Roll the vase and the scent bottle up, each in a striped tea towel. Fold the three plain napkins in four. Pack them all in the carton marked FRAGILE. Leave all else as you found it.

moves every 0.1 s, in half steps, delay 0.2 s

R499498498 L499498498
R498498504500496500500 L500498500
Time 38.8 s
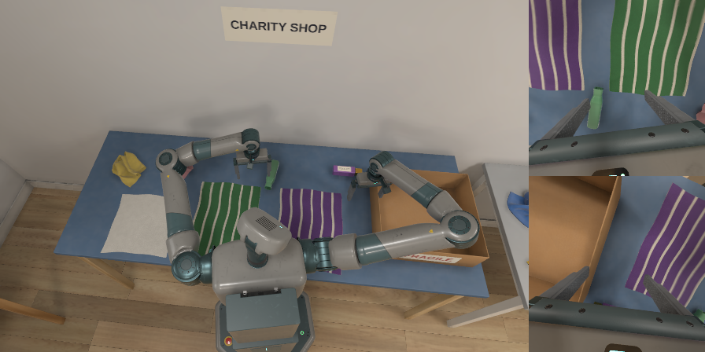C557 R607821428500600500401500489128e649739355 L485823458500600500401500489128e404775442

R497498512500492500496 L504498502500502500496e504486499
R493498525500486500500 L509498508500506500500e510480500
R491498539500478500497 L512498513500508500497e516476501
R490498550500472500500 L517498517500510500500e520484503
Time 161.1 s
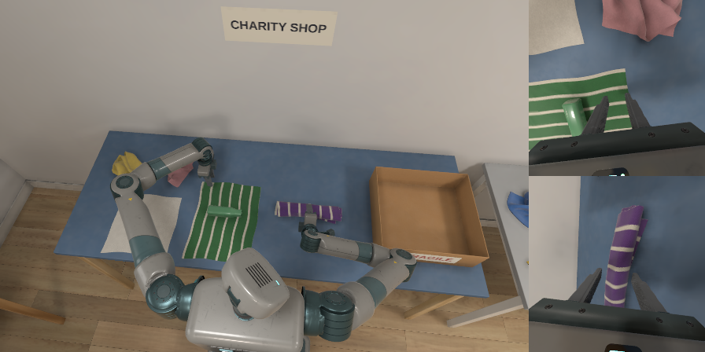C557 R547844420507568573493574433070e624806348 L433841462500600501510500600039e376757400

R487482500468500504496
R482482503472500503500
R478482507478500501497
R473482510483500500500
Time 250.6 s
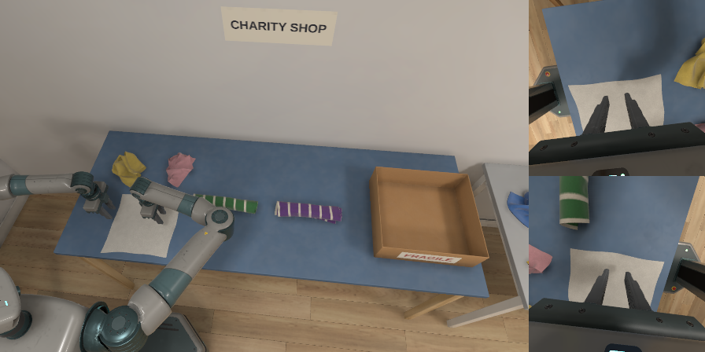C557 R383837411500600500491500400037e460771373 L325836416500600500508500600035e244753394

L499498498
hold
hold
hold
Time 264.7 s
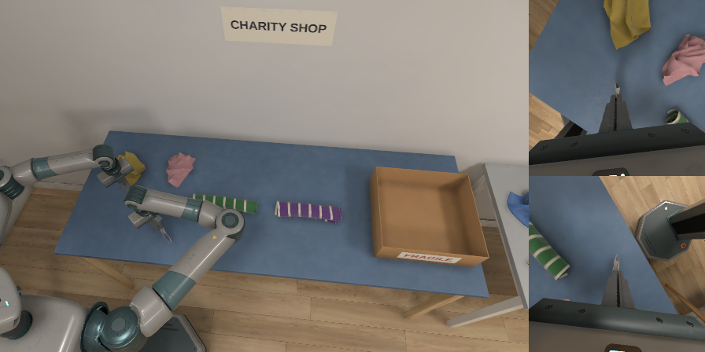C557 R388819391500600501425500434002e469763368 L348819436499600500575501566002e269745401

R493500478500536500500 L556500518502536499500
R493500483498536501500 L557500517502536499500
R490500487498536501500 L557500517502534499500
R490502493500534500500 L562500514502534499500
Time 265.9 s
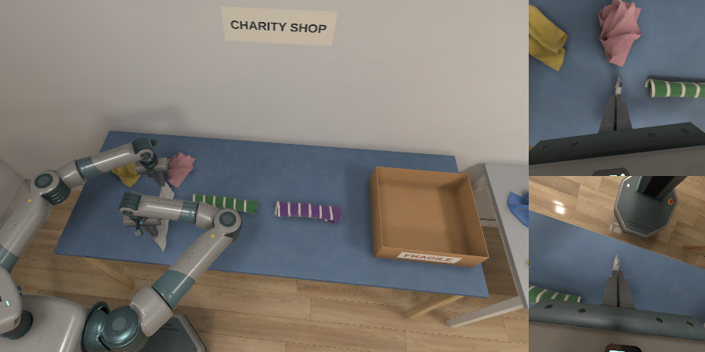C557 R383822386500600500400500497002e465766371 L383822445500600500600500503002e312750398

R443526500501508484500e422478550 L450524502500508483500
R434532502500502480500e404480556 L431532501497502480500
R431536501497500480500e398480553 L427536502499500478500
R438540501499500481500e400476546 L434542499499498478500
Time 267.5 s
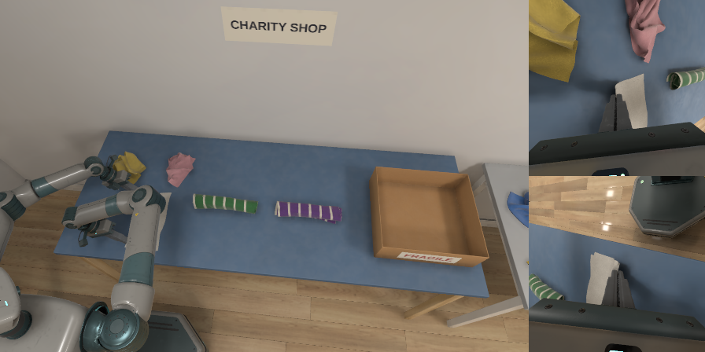C557 R345849387550587497413550503002e394762391 L348849448549587498587451496002e253777394

R472516499500498490500 L473516500500500490500
R484508499 L484508499
hold
hold
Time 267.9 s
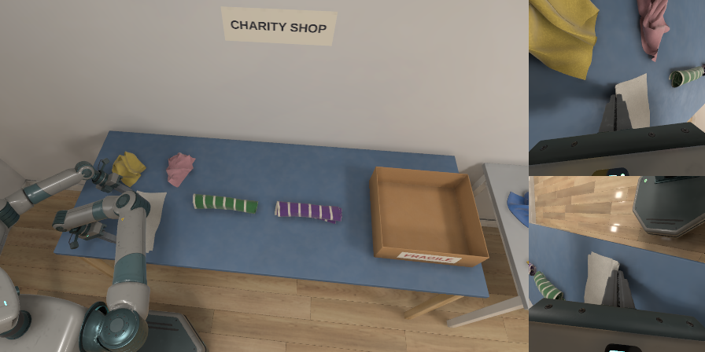C557 R338854387557582497418557503002e378767387 L340854448557582498582443496002e244785389

hold
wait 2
R503500498 L503498498
hold
hold
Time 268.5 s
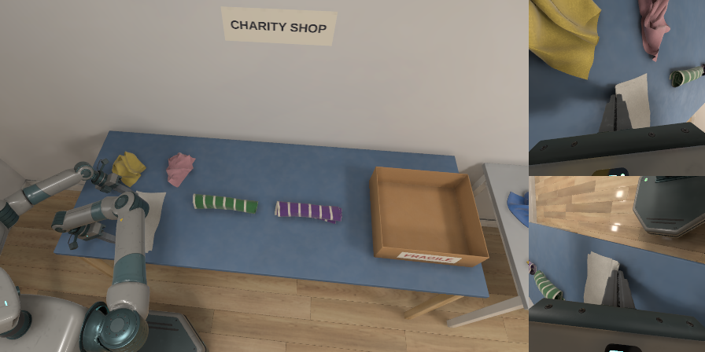C557 R337854387557582498418557503002e378768387 L340854448557582498582443496002e243785388

L503498498
hold
hold
R502498499500502500520 L502498499500500500520
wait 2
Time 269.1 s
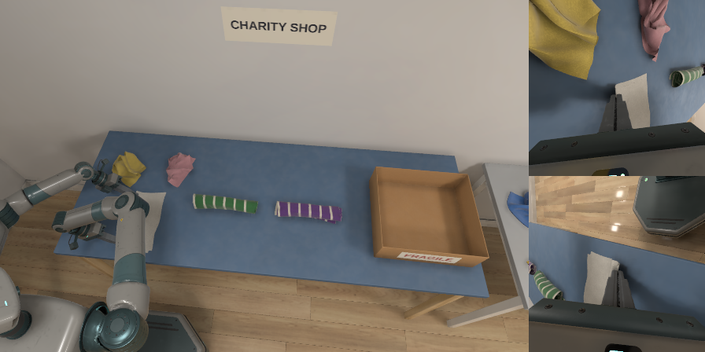C557 R338854387557582497418557503005e378768387 L340854448557582498582443496005e244785389

hold
hold
hold
hold
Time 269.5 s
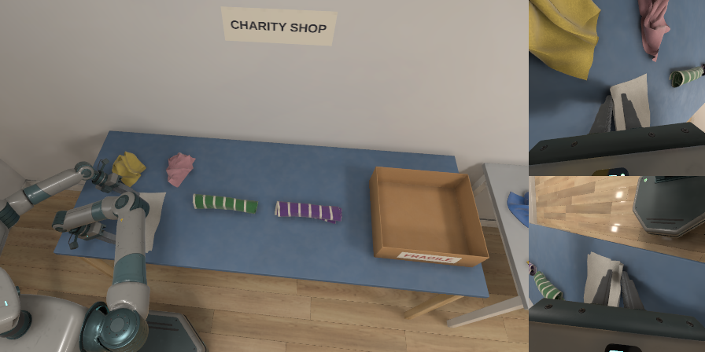C557 R338854388557582497418557504022e378768387 L340854448557582498582443496022e244785389

R489492498501498504500 L489492498501500504500
R476486498502498509505 L476486498500498507505
R469476498501496514500 L467476499501496514500
R473470497500492520503 L466470498500492520504e494454512
R496464501496486525500 L473462497496486525500
R522460503495478526504 L481458494495478526503
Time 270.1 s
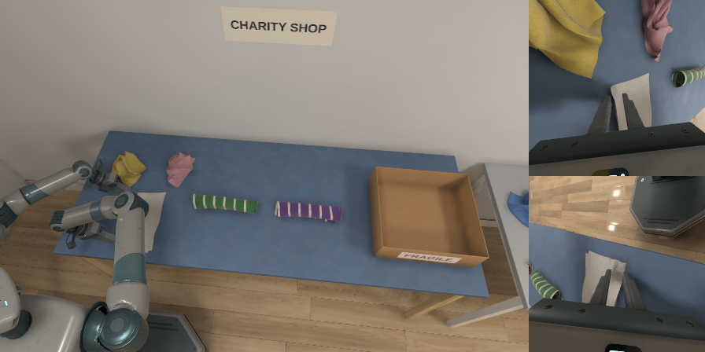C557 R334852388554584498416554503027e378766388 L337852448554584498584446497027e242783389

R546458506493474528500e607460518 L488458494493474528500
R558460504492472526500 L490460490492472526503
R561466505493472525500 L492464489492472526500
R558474504492472523500 L490472487492470523500
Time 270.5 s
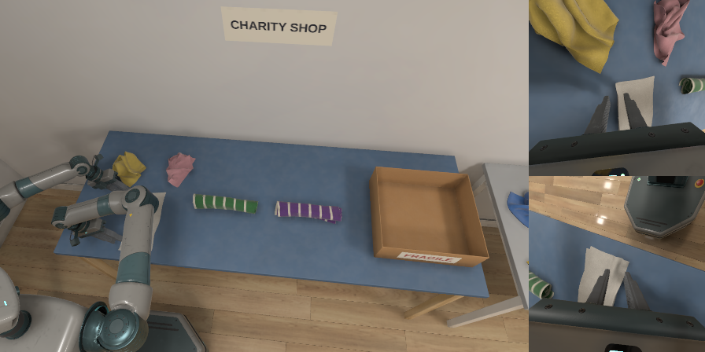C557 R338845389537593502408537489034e397758391 L332845448538593502592462511036e243770392

R558480507495468521500 L492480486491470519500
R556484511496466518503 L495484484491468514500
R558488514497464517500 L497486480490466513500
R560490518498466514500 L498486477490466513500
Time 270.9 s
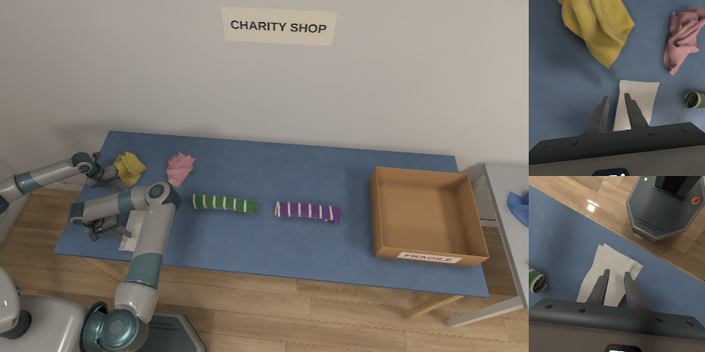C557 R348840390523597504408523469036e417755390 L330840446525597502592475531036e245764394

R560490520498466514500 L497488475491466512500
R557490523499464516500 L497490472491466512500
R553490525499464516500 L499492471490466510500
R549492526499464516500 L500492470490466510500e519488509
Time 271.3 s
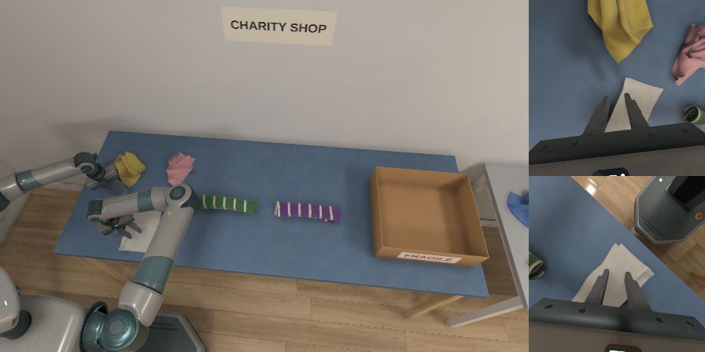C557 R358839394512599506415514449037e435754386 L330838442517598501585484551036e247762395

R542492526499466516500 L501492467490466510500e519488509
R535494527499466516500 L499494466491466512500e518490507
R523496525498464514500 L499496466490464510500e514494505
R513498525500464513500 L501496467490464507500
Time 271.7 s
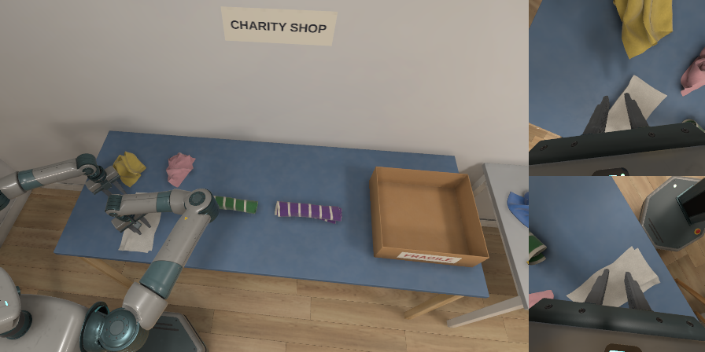C557 R367837399500600507428505431037e450754380 L330837437511599498572493569036e249759396

R506500525500462510500 L506498468494464502500
R502498526502462509500 L512500469496464498500
R500500527502462506500e509500496 L518502467496462495500
R499502528504462505500 L524502465498462494500
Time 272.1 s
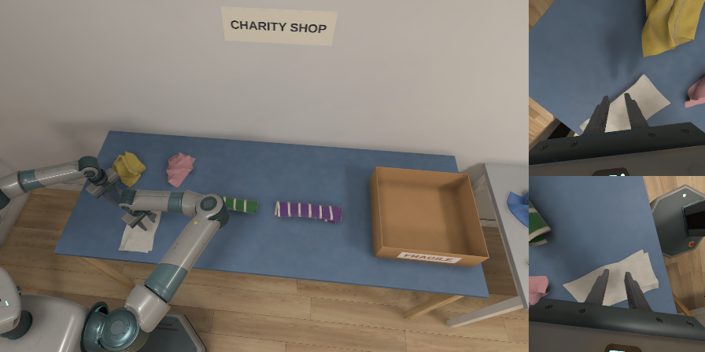C557 R369837404491599505446500416037e456756377 L330837431508600496554499584036e249759396

R498504531504462505500 L528502464498462494500e499510498
R498504534502462506500 L531502465498462494500e506506501
R498506534502464506500 L532506466498464494500e506506501
R497508532504466505500 L532508466496466495500
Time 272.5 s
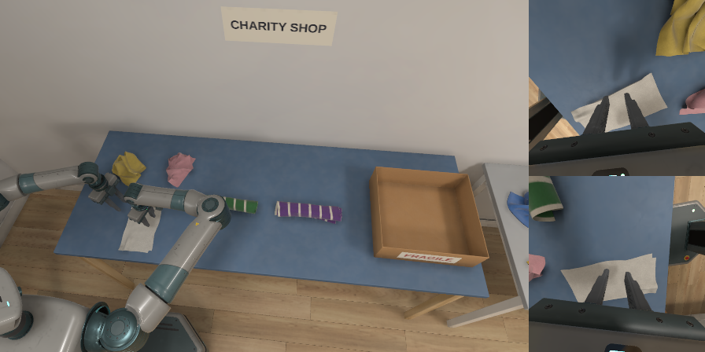C557 R369838410487599504468499405037e456755377 L335838425513599497532499595036e248760395

R496504525504472505500 L527506473496472495500
R496504518502480503500 L519504479498480497500
L509502486
hold
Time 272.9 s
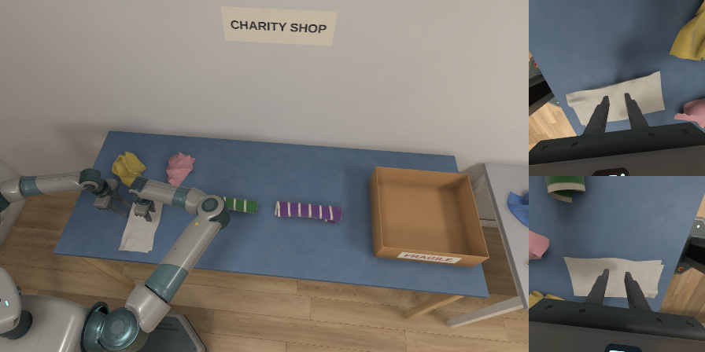C557 R369839415483598502487499401037e455757378 L340839420516599498513500599036e249762396

R500498500 L500498497
hold
hold
hold
hold
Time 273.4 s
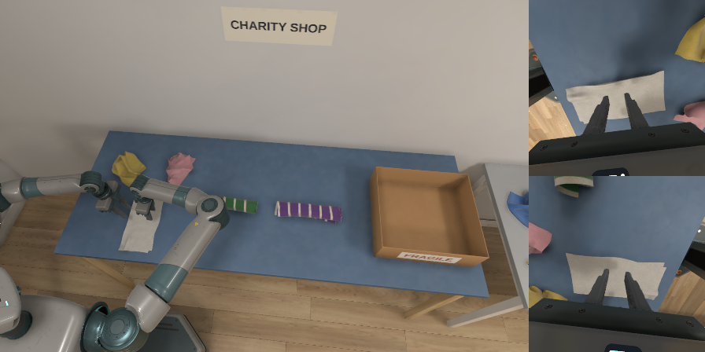C557 R368840417482598502490500400037e455758378 L341840419517599498510500599036e249762396

L499498498
hold
L497498500
hold
L499498498
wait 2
R498506497500498500500 L500506497500498500500
R498514497 L499514496
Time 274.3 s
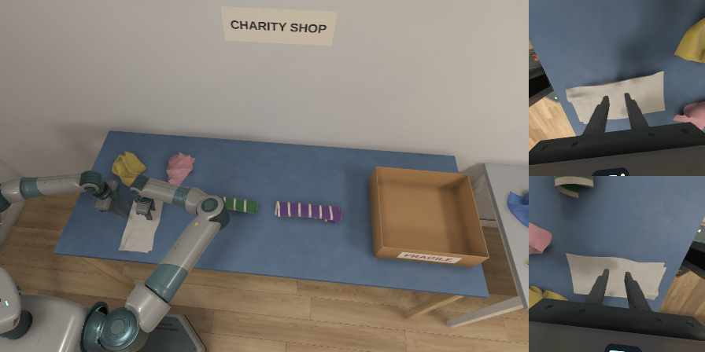C557 R369840417482598502490500401037e455758378 L341840419517599498510500599036e249762396

R496528498500496497500 L499528496501496502500
R494538499501494494500 L499538496502494503503
R493546500501494494500 L500546493501494504500
R492548499499494496503 L498550494501494504500
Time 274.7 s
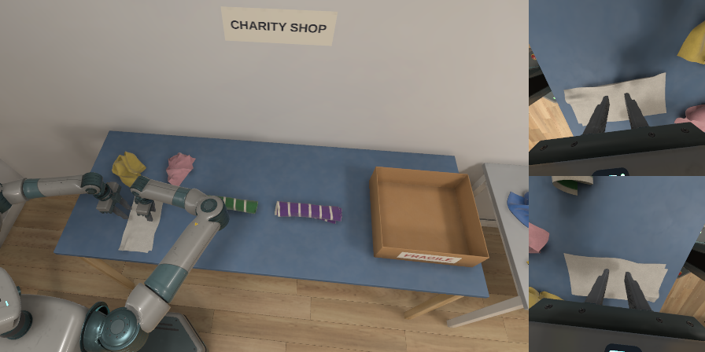C557 R368844417484599501492500400037e453760378 L341844419516599499508500600039e249765396

R492548499499494496500 L500548493500494503500
R493546500501494494500 L500546493501494502500
R494536499 L500536493501496502500
R496526498 L499526496502496503500
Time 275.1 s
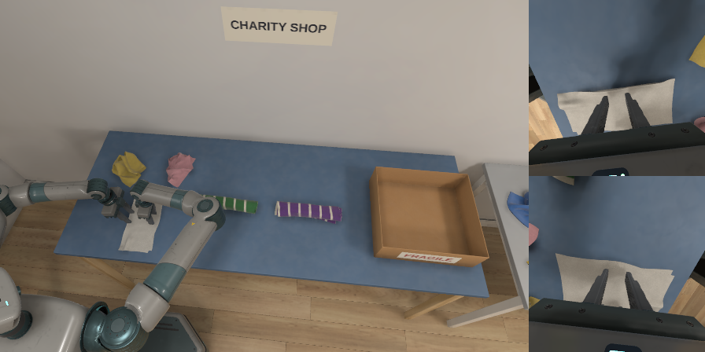C557 R366853417487599500496500400040e449765380 L341853418514599499504500600039e251770395

R499512498502498499500 L500514497
R499504498
L499500498500500500500
R499498498500500500500
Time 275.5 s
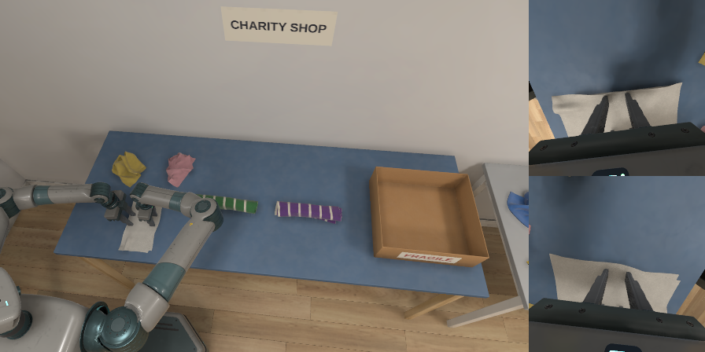C557 R366857417488599501498500400040e448767380 L341857418512599500502499600039e252772395

L499498498
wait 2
R500500497 L500500497
R500502497 L500502497
R499506498 L500504497
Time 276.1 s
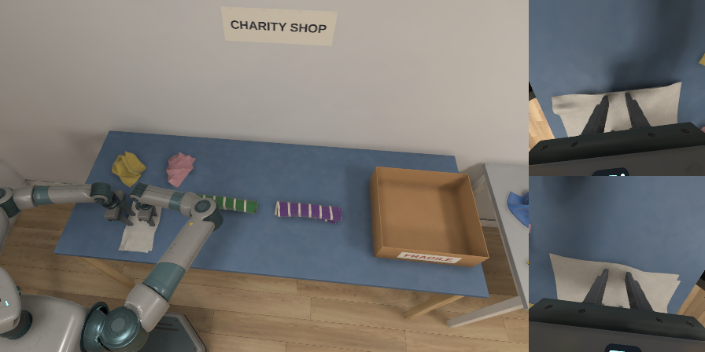C557 R366857417488599501498500400040e448767380 L341857418512599500502500600039e252772395

R499506498500500500490 L500504500500500500490
R499506498
L500502500
L500504497
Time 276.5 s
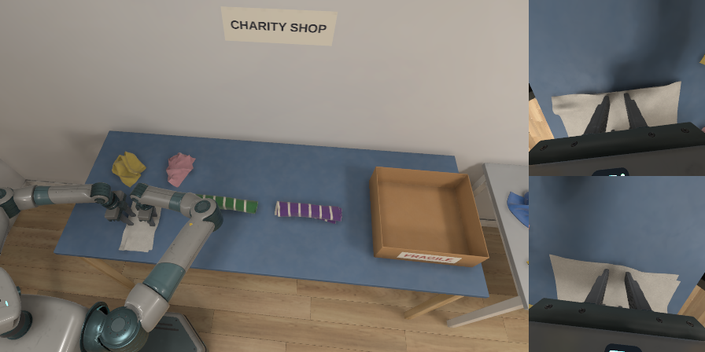C557 R366858417488599500498500400030e447768380 L341858418513599500502500600029e252773395

R499506498500500500490 L500504497500500500490
hold
R500506497500500500490 L500504500500500500490
L500506500
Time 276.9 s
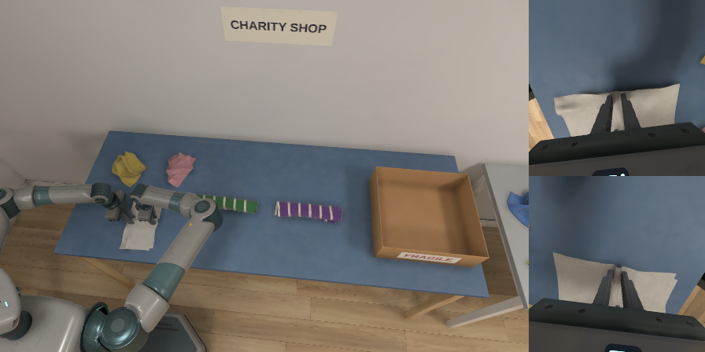C557 R366858417488599500498500400020e447768381 L341858418512599500502500600019e252773395

R500506497500500500494 L499506498500500500495
R500504497500500500494 L499506498500500500495
R500506497500500500495
R500506497500500500495
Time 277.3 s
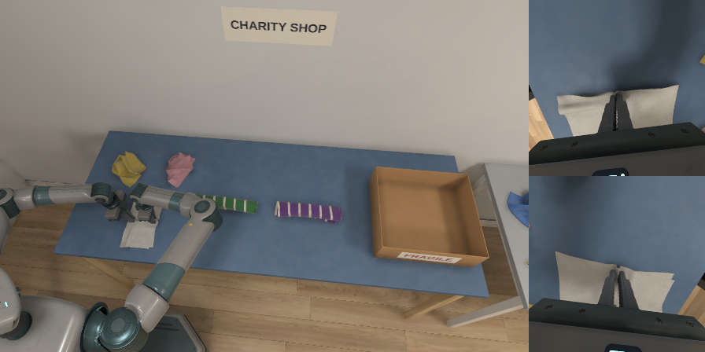C557 R366858417488599501498500400009e447768381 L341858418513599500502500600004e252773395

R500506497500500500495 L498504497
L498504497500500500490
L498506497
hold
L498506497
R502504499
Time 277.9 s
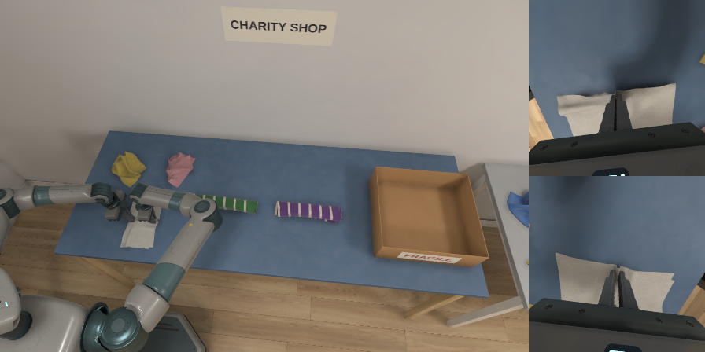C557 R365858417488599501498500400009e447768381 L341858418513599500502500600002e252773395

hold
R502506499
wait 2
R500496497 L498496497
R500486497 L498486497
R502468499 L498470497
R500452497 L499454496
R502440496 L499442496
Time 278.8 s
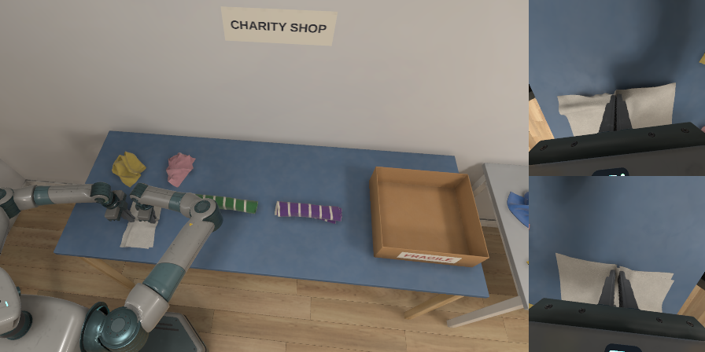C557 R366857417488599501498500400009e447768380 L341857418513599500502500600002e252772395

R502438496 L500438497500500503500
R502436499 L502436499
R500436497497502500500 L500436497
R500436497e500462503 L499436496500502500500
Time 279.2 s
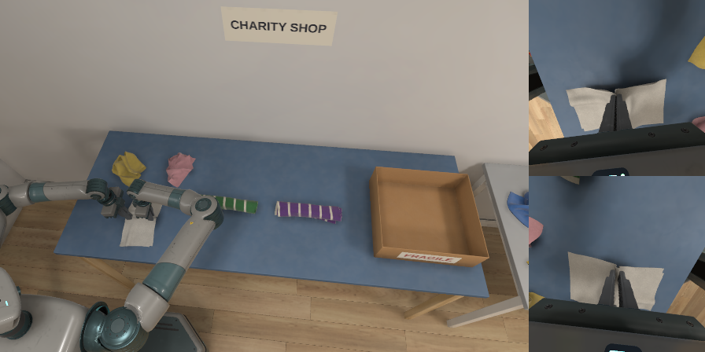C557 R366848417488599501498501400009e449762380 L341848418513599500502500600002e251768396

R501434494e501462502 L499434496
R500434493e503460500 L500434493500502500500
R500436490500502500500 L500436493
R502438489 L501440492498502501500e502460503
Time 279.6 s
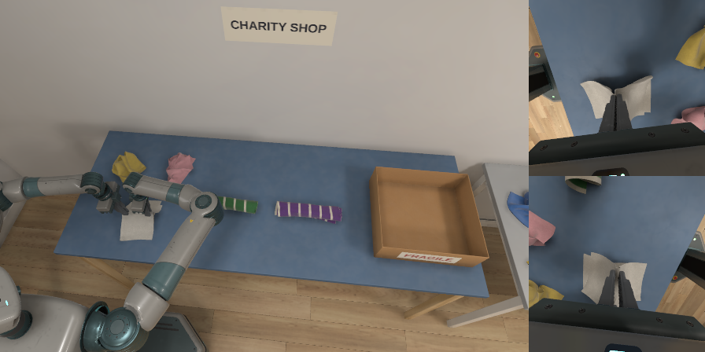C557 R366835417488599500497500400009e450754380 L341835417512599500503500600002e250759396

R502444489 L501444492e505462504
R501454492 L501454492e507472502
R500466493 L500466493
R499478496 L499480496
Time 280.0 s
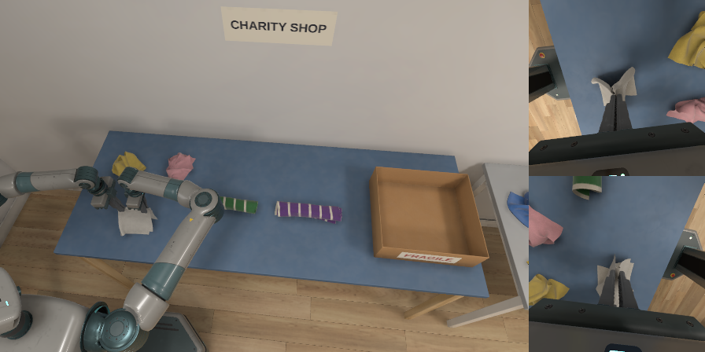C557 R366824415488599500496500400009e451748380 L341824416512599499504500600002e250753397

hold
R500498497
hold
hold
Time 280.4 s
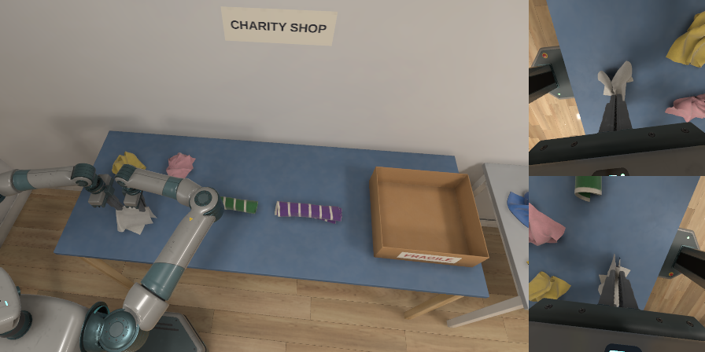C557 R366821415488599500496499400009e451746380 L341821416512599499504500600002e250751397

hold
hold
hold
hold
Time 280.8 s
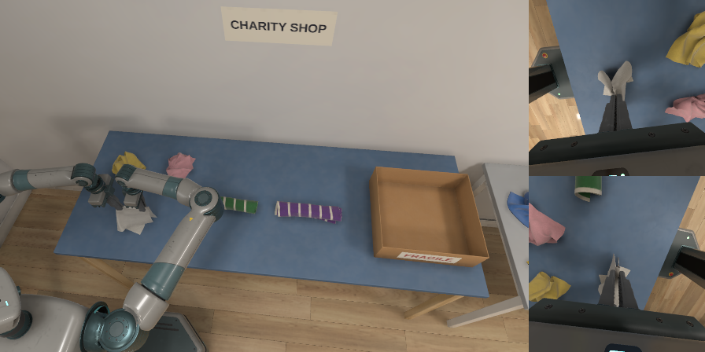C557 R366821415488599500496499400009e451746380 L341821416512599499504500600002e250751397

hold
hold
hold
hold
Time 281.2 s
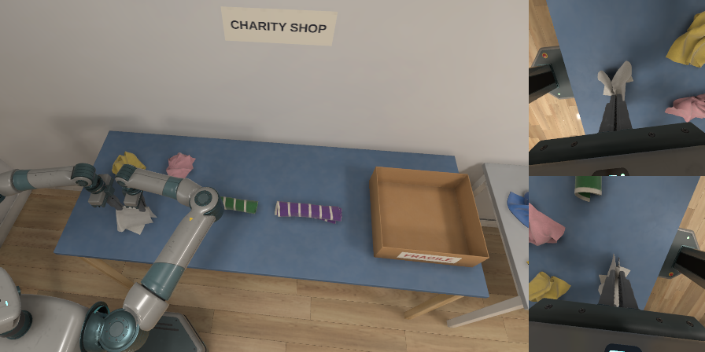C557 R366821415488599500496499400009e451746380 L341821416512599499504500600002e250751397

hold
L500498497500500500528
hold
hold
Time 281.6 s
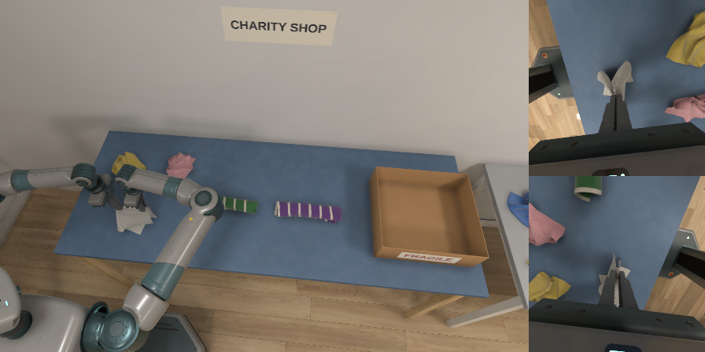C557 R366821415488599500496499400009e451746380 L341821416512599499504500600002e250751397

hold
hold
hold
hold
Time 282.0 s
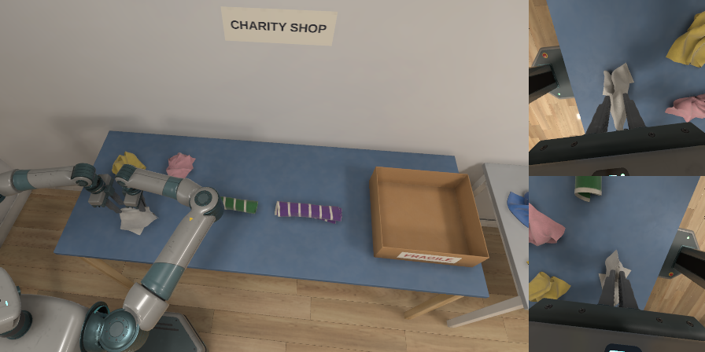C557 R366821415488599500496499400009e451746380 L341821416512599499504501600030e250752397

R492494499502502499500 L489492498501502502500
R482490499500502497500 L476488501502504503503
R466486501501502494500 L458482501501504504500
R454484502500502493500 L445480503502504506504
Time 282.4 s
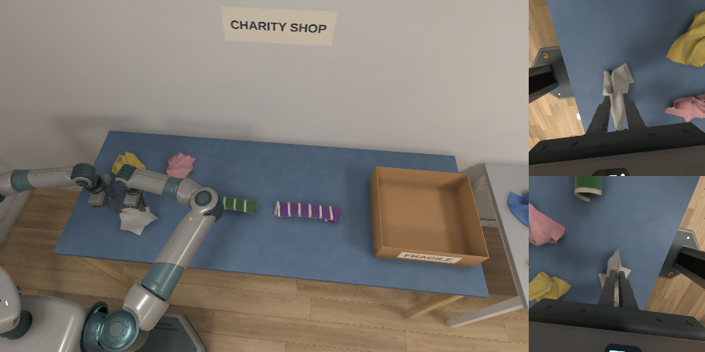C557 R365821415488599500495500400009e450746380 L340821416511599499505500600030e249751396

R445484503501504492500 L434476504500506507500
R441486504501504492500 L428476506502508509500
R440490502501504492500 L428480506502508509500
R440494502500504490500 L428484506502506509505
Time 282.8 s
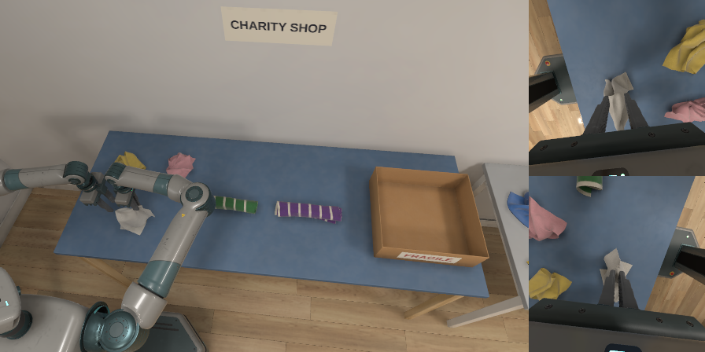C557 R357818415493600500493500400009e439743385 L330817417508600500508500600035e242748393

R440496502500504490500e417490522 L428488506500506510500
R440498502500504493500e421490518 L428492506500508510500e463488480
R438502504502502496500 L429496508500508507500e459494478
R437508502 L429500508501508504500e454500474
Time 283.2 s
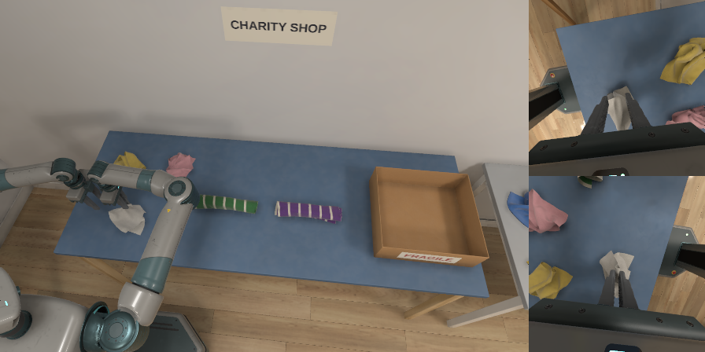C557 R346817416499600500491500400009e425741389 L316815418502600500512500599040e234746390

R437518502 L430504509501508502500e451504471
R437528502 L430508509500510500500
R437538502 L431510511500510500500
R437542502 L433510510500510500500
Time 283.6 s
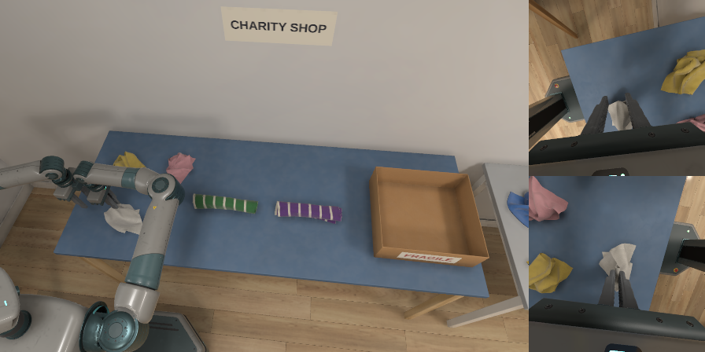C557 R334820417500600501490501400009e413743391 L303815420500600501518499598040e224746384

R438544504 L436512510501508502500
R440546502 L436512510501508502500
R442546503 L438512511501508502500
R444546502 L441512511500508500497
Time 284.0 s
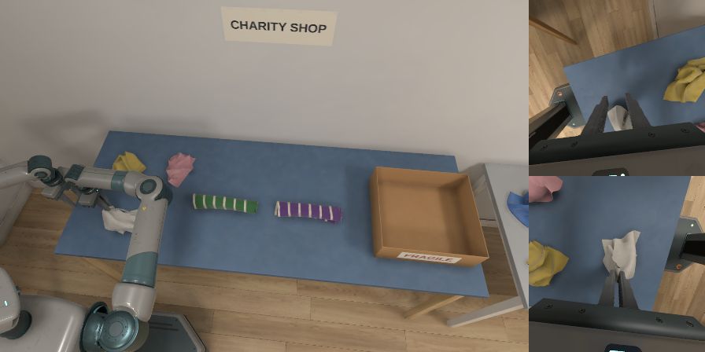C557 R322828418500600500490500400009e401749391 L291818423500600500523499597040e216748378

R447546502e436530495 L444514512500508500497
R448548501 L446514510500508500500
R451550501 L447516509501508502500
R453550500 L450516510501508502500
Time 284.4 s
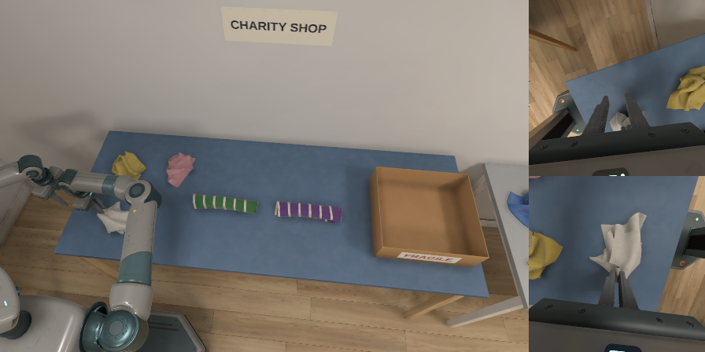C557 R312837419500600500490500400009e390755391 L279820425501600500529500596037e210750373

R456550500 L453516510501508502500
R461548501 L457514509500506500500
R470540500 L468512507500506500500
R479528498 L476508505
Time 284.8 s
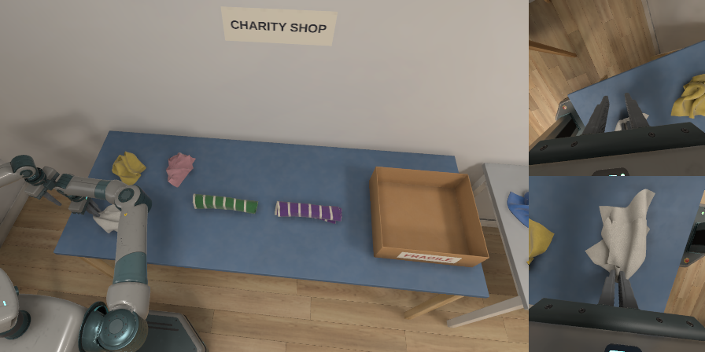C557 R303846419500600500490500400009e380762388 L270824427500600500534500594037e207752369

R489514498
hold
hold
hold
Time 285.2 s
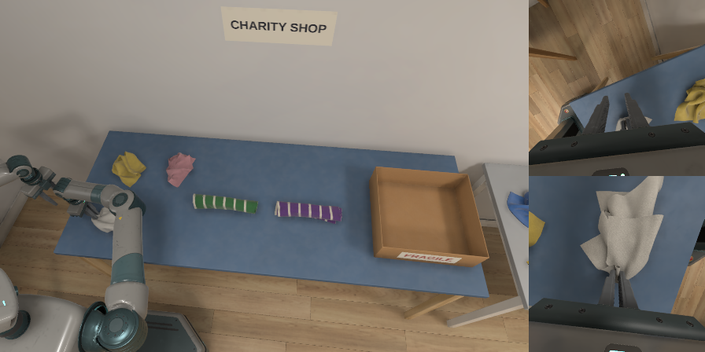C557 R299851420500600501490501400009e376765387 L266826428500600500535500594037e205752368

hold
hold
L503496498
hold
hold
R503498498500500500527 L503498498
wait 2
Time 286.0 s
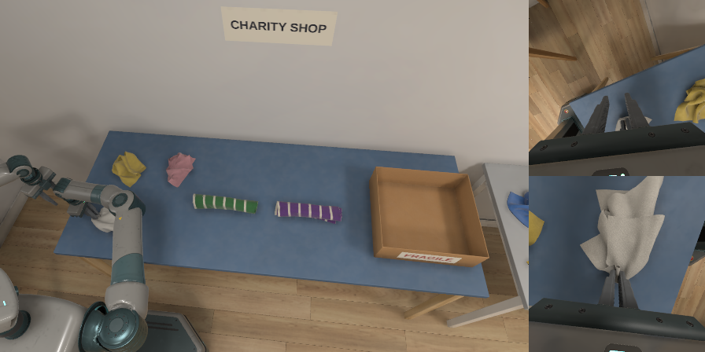C557 R299851420500600501490501400011e376765387 L266825428500600500535500594037e205752368

hold
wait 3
R506484498500502500500 L502502496500498500500
R512468499 L504508495500494500500
R520446500498506501500 L507516492500490500500
